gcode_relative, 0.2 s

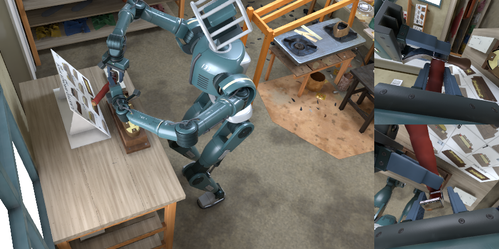R 481 -123 268, 6 -8 -100, 67 -74 10, 46. L 511 -98 265, -1 -100 -7, -4 7 -100, 30. Base. Camera 763 1140 1476, -30 -57 -77, -91 40 7

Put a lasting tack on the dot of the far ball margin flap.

T1 G91 G1 X0.1 Y-0.1 Z-0.5 A0.0 B0.0 C0.0 S6.2
T2 G91 G1 X0.0 Y0.0 Z0.0 A0.0 B0.0 C0.0 S0.0
